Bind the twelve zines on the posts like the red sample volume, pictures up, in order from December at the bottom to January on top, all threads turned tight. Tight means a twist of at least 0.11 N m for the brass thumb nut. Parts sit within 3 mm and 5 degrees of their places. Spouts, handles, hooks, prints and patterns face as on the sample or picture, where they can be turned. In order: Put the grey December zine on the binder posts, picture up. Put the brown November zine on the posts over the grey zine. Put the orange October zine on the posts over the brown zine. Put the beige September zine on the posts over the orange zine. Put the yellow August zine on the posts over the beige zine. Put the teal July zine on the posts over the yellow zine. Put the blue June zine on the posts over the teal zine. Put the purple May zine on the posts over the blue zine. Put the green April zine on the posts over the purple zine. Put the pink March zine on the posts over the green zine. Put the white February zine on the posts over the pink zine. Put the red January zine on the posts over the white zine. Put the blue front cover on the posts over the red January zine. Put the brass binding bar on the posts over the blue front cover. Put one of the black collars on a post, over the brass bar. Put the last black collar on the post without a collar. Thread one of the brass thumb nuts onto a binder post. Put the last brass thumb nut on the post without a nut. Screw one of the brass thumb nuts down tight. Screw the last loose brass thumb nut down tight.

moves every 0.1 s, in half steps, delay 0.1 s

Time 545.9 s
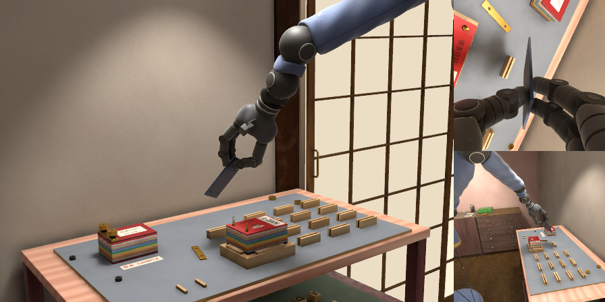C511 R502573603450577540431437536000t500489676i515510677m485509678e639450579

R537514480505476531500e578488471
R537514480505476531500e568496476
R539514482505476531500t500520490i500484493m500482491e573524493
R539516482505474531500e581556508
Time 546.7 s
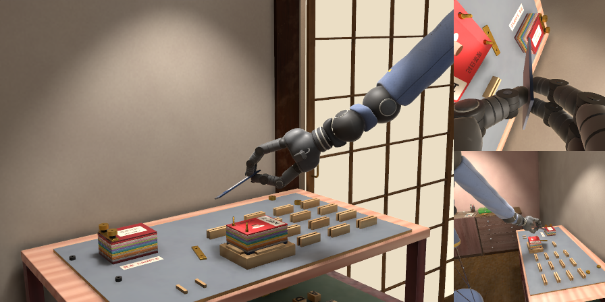C511 R516580595412544521457410509000t500489676i515510677m485509678e668462576

R533518481507476531500
R535526481507474531500
R535536481505474531500
R535552481505476531500
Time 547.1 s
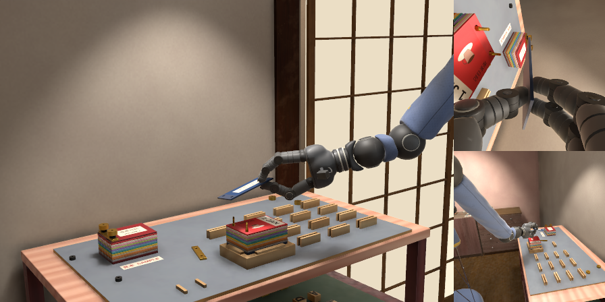C511 R523585591403523506477403499000t500489676i515510677m485509678e671476582

R532562483506478529500
R524558484506482523500
R516544488504488514500
R507522492502494507500
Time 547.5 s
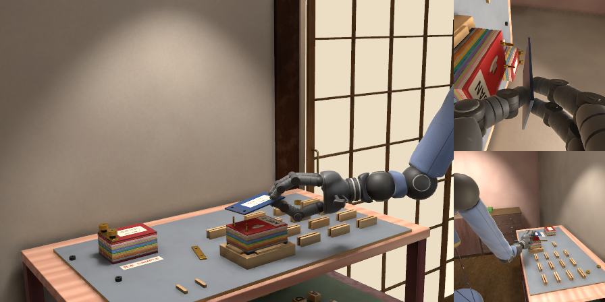C511 R528596588400507494493400493000t500489676i515510677m485509678e665492590

R504506495
hold
hold
hold
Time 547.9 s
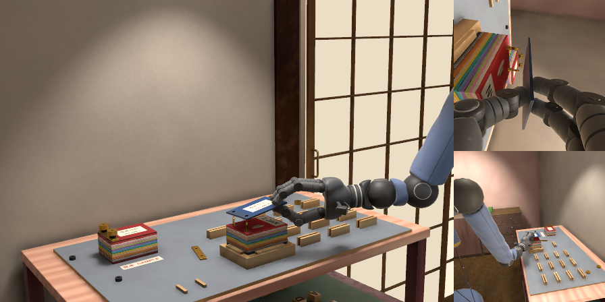C511 R529597587400506493494400493000t500489676i515510677m485509678e664494591

R500500500503500503500
R499502498507500504500
R499504498509500505500
R501504498507500504500
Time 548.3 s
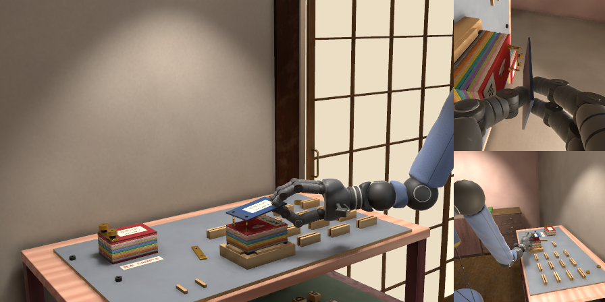C511 R529598588400504493497401489000t500489676i515510677m485509678e663496592

R501504498
R501504498502500499500
R499504498506500493500
R499502496510500488500
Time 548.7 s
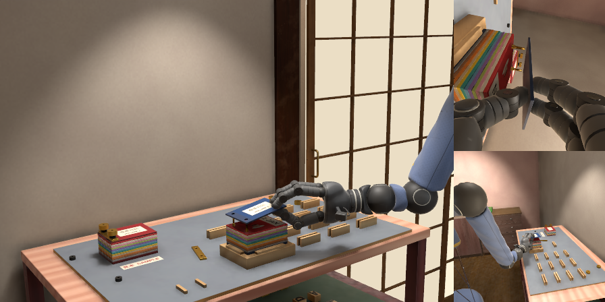C511 R528600588400505493496401486000t500489676i515510677m485509678e662496592

R499496496510500486500
R499494496510500486500
R499494496
hold
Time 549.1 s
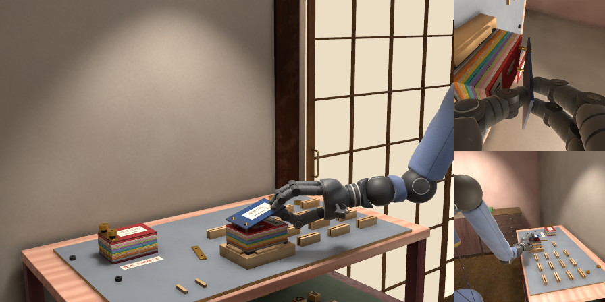C511 R528599587401514494488403479000t500489676i515510677m485509678e664490590

hold
hold
R501498498501500498500t500510496i500492497m500490496
R501500498t500501500i500499500m500499500
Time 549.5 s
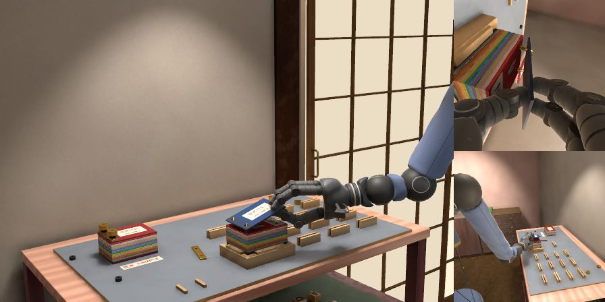C511 R528600587401515494487403479000t500489676i515510677m485509678e664490590

R501500498500500500500t500499500i500501500m500501500
R501498498t500498500i500503500m500503500
R504498501500502500500t500497499i500504499m500503499
R509498505501504496500t500496499m500504499
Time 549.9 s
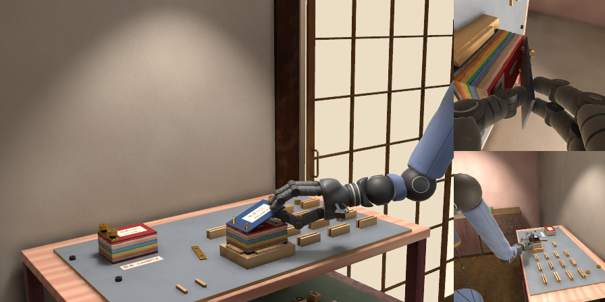C511 R528600587401515494487403480004t500486676i515513678m485512678e664490590

R515502506500506494500
R518504510500508494500m500502500
R517506511500510494500
R516504511502510494500
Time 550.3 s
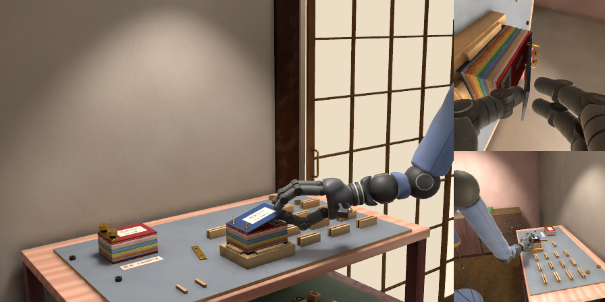C511 R531602590402519500481404481010t500483675i515515677m485514678e665487588

R512504508502508494500
R510506507500506494500
R511514505500506494500
R512518503499506496500
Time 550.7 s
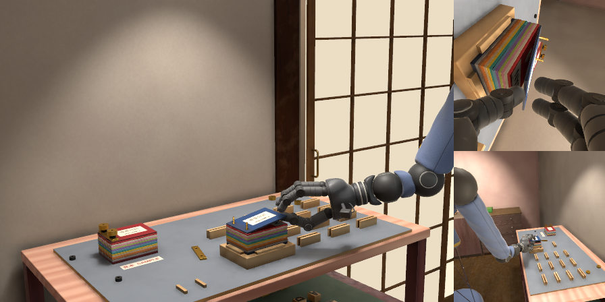C511 R534604592403523505476405481010t500483675i515515677m485515678e666485588

R518502497501504496500m500501500
R522476490502500494500t500499501m500502500
R518442489502496486500i500501501
R511418493503492476500t500499501
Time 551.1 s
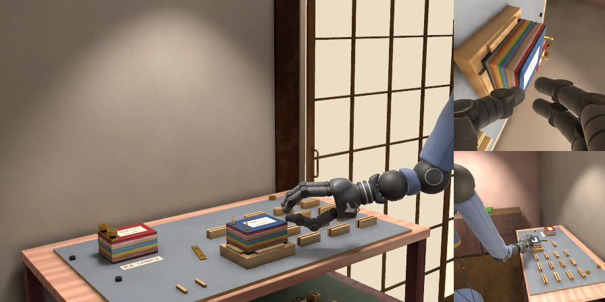C511 R537600591404529506471406481011t500483676i515516677m485516678e668477583

R504406495505490468500
R501402496506488464500m500501500
R498416499505490468500
R498436499505492476500
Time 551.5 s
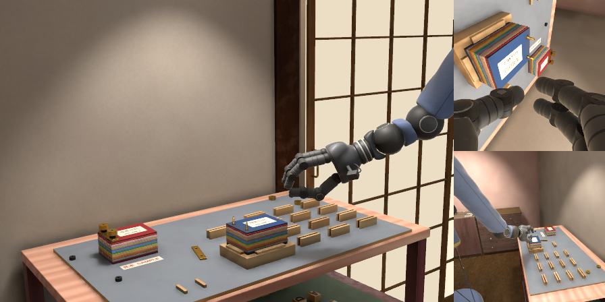C511 R538582591413550501452416475012t500482676i515517678m485517678e669448565

R498464499502494488500
R500484500
R502496501500500500500
hold
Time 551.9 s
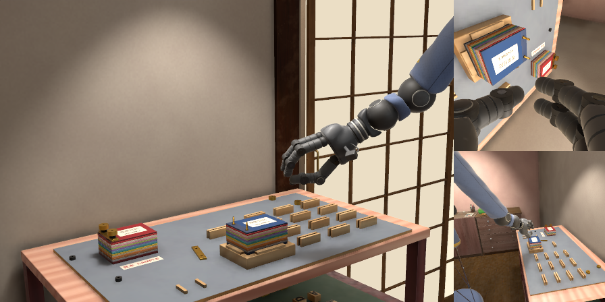C511 R538578591416554499448419473013t500482676i515517678m485517678e668441561

hold
R499496496t500495502i500505502m500505502
Rt500477507i500524506m500523506
Rt500454507i500543506m500543506
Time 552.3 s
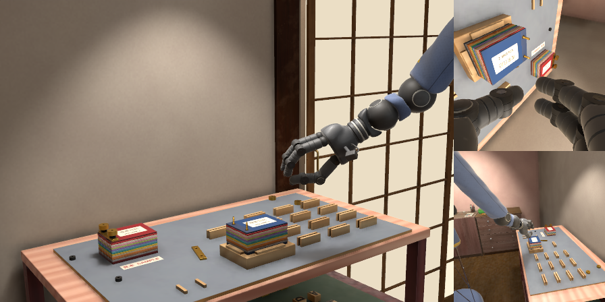C511 R538578591416554500448419473038t500469681i515529682m485529682e668441561

Rt500441500i500560500m500560500
Rt500448494i500551496
Rt500471494i500534493m500532494
Rt500485496m500516495
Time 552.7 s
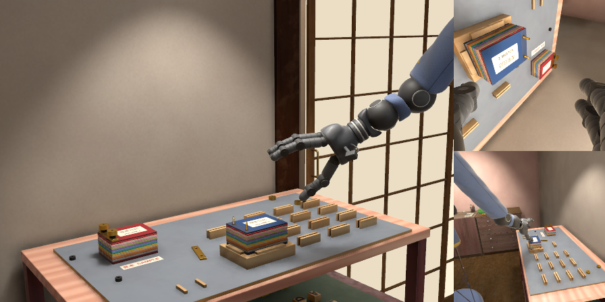C511 R538578591416554500448419473147t500413679i515584681m485581681e668441561

Rt500493497m500509497
Rt500498499m500503499
R497498497501500498500t500508499i500492499m500492499
R490500497t500512500i500488500m500488500
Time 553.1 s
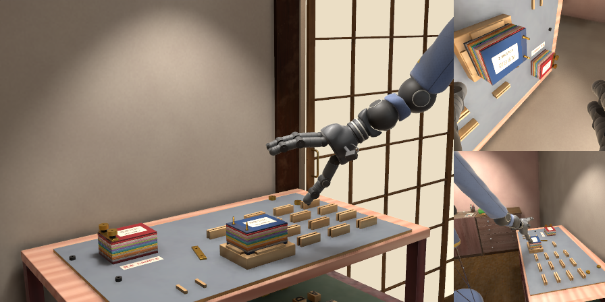C511 R538578591416555500448419473153t500411677i515588678m485587679e667441561

R478504498500500494500t500511500i500489500m500489500
R463510499499498489500t500509500i500489500m500489500
R451516498498498485500t500507500i500489500m500489500
R442520497499500481500t500506500i500489500m500489500e431496528
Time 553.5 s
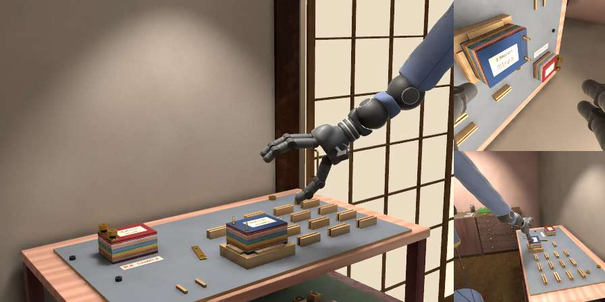C511 R531581591420560498442423473125t500424677i515572678m485572679e661441564

R438520498501500477500t500506500i500489500m500489500e422492525
R438520498499500475500t500507500i500489500m500489500e418494524
R442518497499500477500t500507500i500489500m500489500e418496522
R444516498501498477500t500508500i500489500m500489500
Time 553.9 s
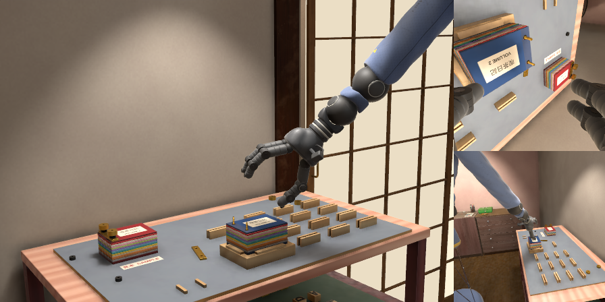C511 R518586591431573497430433474105t500432677i515559678m485559678e644438568

R447516497501498475500t500509500i500488500m500489500
R449516497501500475500t500509499i500488496m500489496
R449516497501500475500t500509499i500488491m500488491e407498512
R451516498501498477500t500509499i500488484m500488485e402498508
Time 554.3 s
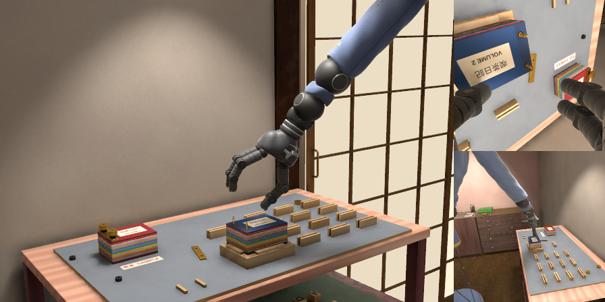C511 R507591591446584497420447473079t500442677i515544674m485544675e626436571

R451514498501498477500t500509500i500488486m500488486
R451516498501500475500t500512493i500489491m500489490e407510510
R449516497501500475500t500512488i500489496m500490495e417526519
R448516499501498475500t500512485m500492499e416526517
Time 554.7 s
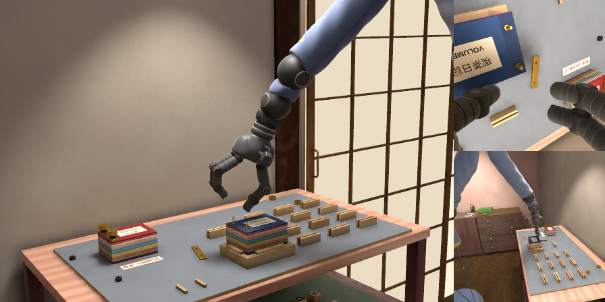C511 R495595591463593497411464472047t500459668i515528660m485528660e607437572

R448516499502498478500t500512488m500495500e407526512
R447518497503498476500t500509493i500498500e405530509
R447520497503500476500t500507497e399530503
R451526498502500478500t500505500e396534500
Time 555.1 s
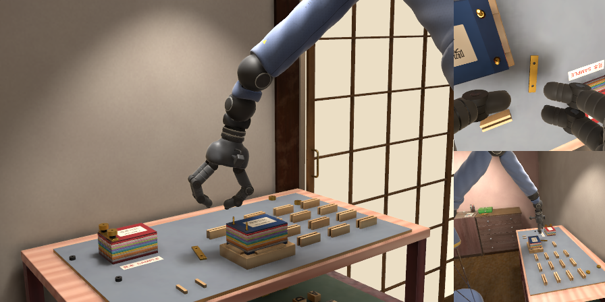C511 R485600591478598497407478471034t500469658i515525660m485525660e587442573

R457532498504498480500t500501501e405540503
R465538498503498482500t500504500e417552511
R474540496503500484500t500503500e431556515
R484540497502500486500e436550510
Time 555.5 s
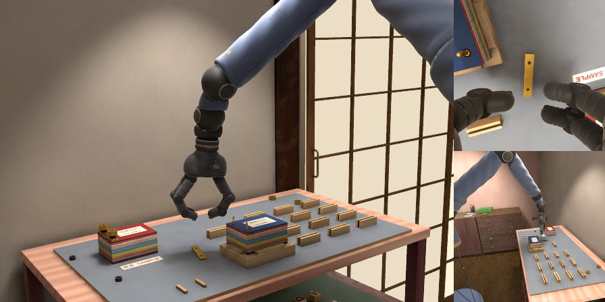C511 R477608591492600499405492470030t500473659i515525660m485525660e570450574

R490540497503500488500
R494538498503500490500e448538501
R499538498502500492500e468548516
R502538499e486552525
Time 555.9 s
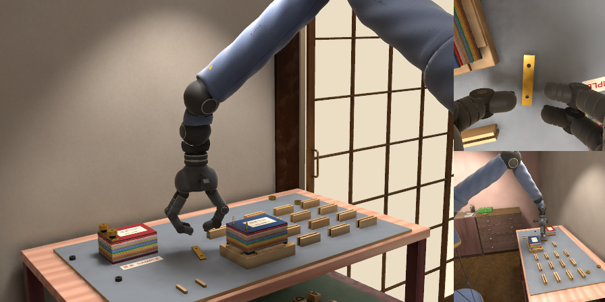C511 R476617591500600500405500470029t500474659i515525660m485525660e561458575

R502532499
R502522499
R501508496
R501502496
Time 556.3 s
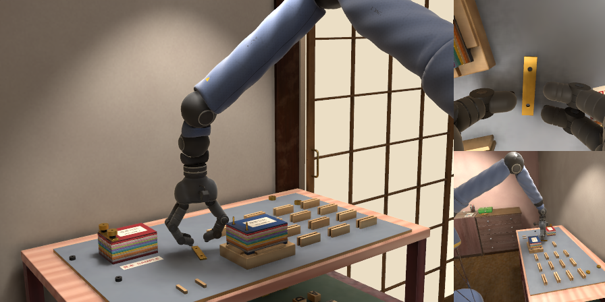C511 R476623591501600500405501470028t500474659i515525660m485525660e559462577

hold
hold
hold
R501506496
R501518496
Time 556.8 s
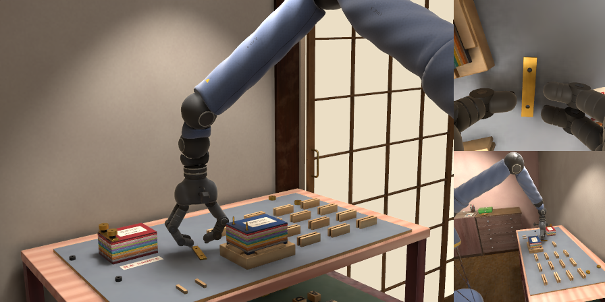C511 R476624591500600500405500470028t500474659i515525660m485525660e559463577

R501526496
R502524499
R502520499
R501514498
